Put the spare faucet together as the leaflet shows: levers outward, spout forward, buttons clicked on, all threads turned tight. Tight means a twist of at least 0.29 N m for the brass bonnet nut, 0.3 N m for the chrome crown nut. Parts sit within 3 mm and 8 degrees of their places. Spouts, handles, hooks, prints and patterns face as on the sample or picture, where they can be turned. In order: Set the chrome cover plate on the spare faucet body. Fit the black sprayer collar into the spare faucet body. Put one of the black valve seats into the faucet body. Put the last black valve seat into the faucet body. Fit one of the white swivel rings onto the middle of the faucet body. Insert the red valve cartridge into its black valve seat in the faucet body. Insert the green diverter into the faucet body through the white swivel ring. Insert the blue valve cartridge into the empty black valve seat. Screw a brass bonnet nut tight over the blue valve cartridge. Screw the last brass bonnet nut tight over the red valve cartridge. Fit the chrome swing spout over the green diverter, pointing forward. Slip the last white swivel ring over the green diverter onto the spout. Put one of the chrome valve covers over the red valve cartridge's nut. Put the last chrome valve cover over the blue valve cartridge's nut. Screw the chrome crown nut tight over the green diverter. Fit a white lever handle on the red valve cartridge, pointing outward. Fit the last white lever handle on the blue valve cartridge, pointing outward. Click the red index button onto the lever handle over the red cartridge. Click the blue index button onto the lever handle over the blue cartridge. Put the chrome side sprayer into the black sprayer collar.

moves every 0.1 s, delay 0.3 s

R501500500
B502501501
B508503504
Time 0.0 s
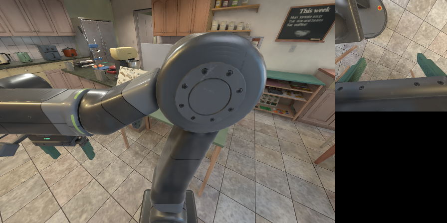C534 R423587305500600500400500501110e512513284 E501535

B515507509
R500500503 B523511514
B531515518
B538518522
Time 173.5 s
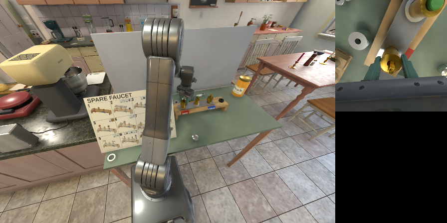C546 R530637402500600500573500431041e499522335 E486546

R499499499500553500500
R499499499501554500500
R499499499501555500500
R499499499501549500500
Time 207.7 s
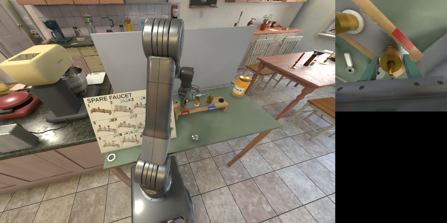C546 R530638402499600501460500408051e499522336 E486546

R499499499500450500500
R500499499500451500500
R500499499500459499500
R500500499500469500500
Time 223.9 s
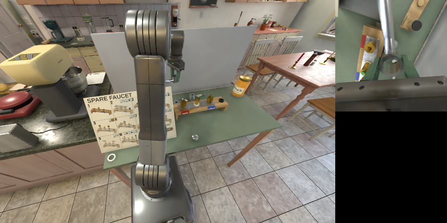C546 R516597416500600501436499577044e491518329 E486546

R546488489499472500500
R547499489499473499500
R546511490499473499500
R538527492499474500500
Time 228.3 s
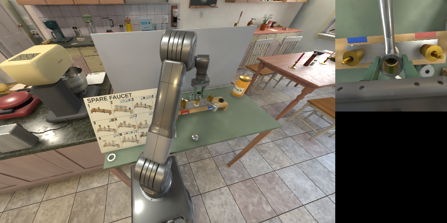C546 R557626408505599484403501475044e510530345 E486546

hold
R499499498
R499500499
R499502499
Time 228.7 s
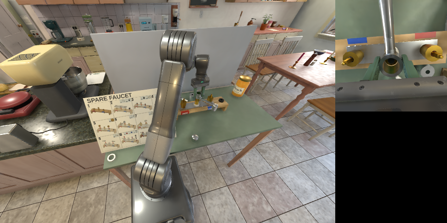C546 R557626407505598483403501475044e510530345 E486546

R499503499
R499502499
hold
hold
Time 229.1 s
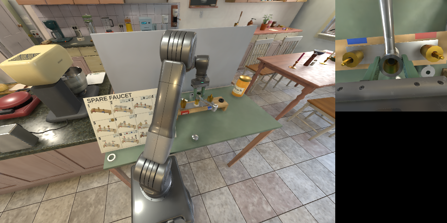C546 R557627407505598483403501475044e510530345 E486546

R499502499
R499504499
R499505499
R499506499
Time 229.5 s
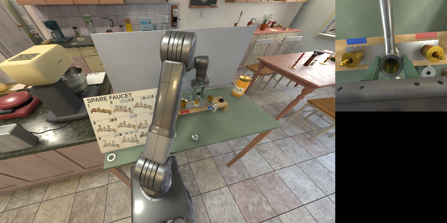C546 R557627408505598483403501475044e510530346 E486546

R499509498
R499512498
R499513499
R499513499
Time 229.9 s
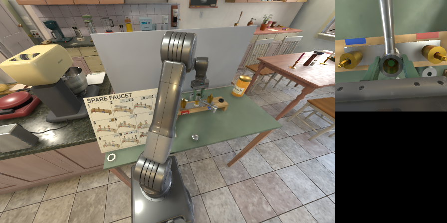C546 R557629408505598483403501475044e511531346 E486546

R499513499
R499514499
R499514498
R499513499
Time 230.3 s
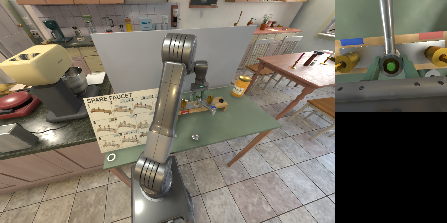C546 R557635408505598483403501475044e511532348 E486546

R499510499
R499507499
R499504499
R499504499
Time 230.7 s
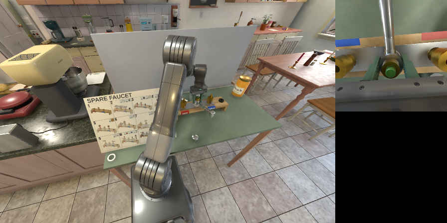C546 R557640408505598483403501475044e512534350 E486546

R499502499
R499500499
R499499499
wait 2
R499500499
R499502499
R499505499
R499507499
hold
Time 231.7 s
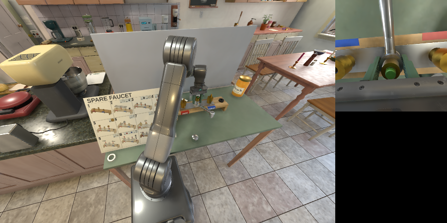C546 R557641408505598483403501475044e512535350 E486546

hold
R499511499
R499514499
R499517499
R499518498
hold
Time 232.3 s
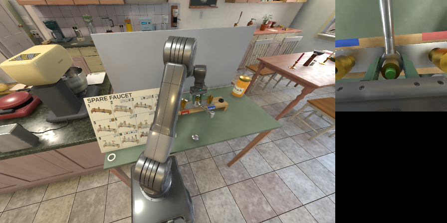C546 R557641408505598483403500475044e512535352 E486546

R499513498
hold
hold
R499503499
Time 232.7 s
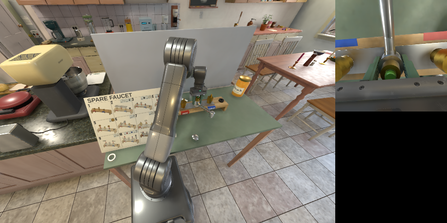C546 R557643408505598483403500475044e513536352 E486546

R499496499
R499493499
R499491499
R499491498
hold
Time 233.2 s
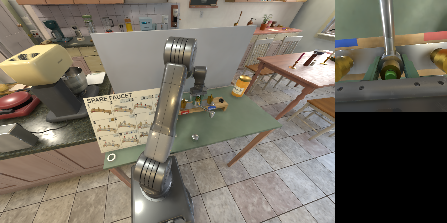C546 R557643407504598483403500475044e512535351 E486546

hold
hold
R499498499
hold
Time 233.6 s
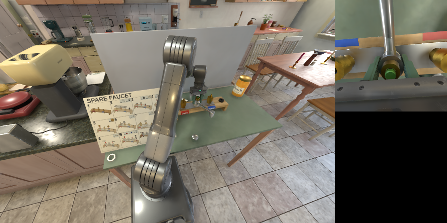C546 R556642407505598483403501475044e512535350 E486546

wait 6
R499499499500500500512
hold
hold
hold
hold
hold
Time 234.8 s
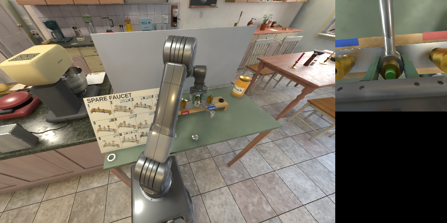C546 R557642408505599484403501475044e512535350 E486546

R500496498
R500484498
R499470498
R498456497
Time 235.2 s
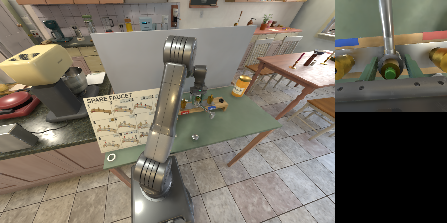C546 R557641407505599483403501475056e512535350 E486546

R494451493500500501500
R483464478501500501500
R472483463
R465496455501500500500
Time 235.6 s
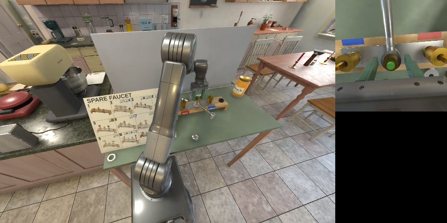C546 R556630407505598483403501475056e510531346 E486546

R464502454
R465506454501500500500
R465507455501500501500
R465507455501500501500
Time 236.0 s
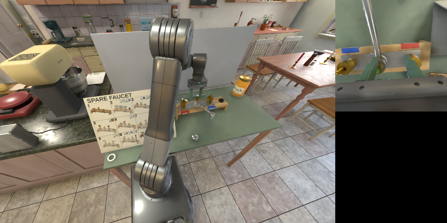C546 R547621394504599485403500475056e503520331 E486546

R465507455501500501500
R465508455502500501500
R464508456
R463508458501500500500
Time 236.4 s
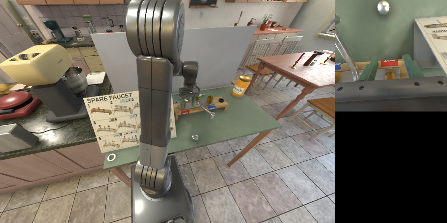C546 R532624375504599487403500475056e496513315 E486546

R461508460501500501500
R459508462502500501500
R457509464502500501500
R454509467502500501500
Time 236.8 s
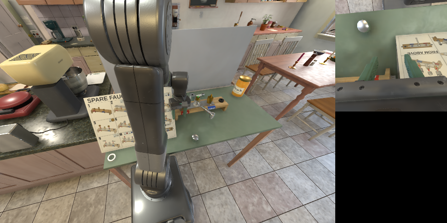C546 R517627357504599489403501475056e490509297 E486546

R452508471
R450508475501500501500
R448509478502500502500
R447509480
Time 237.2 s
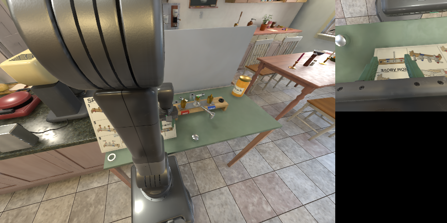C546 R498631341503600492403501475056e489508280 E486546

R446508483501500502500
R444508485
R444508485501500501500
R443508486501500501500
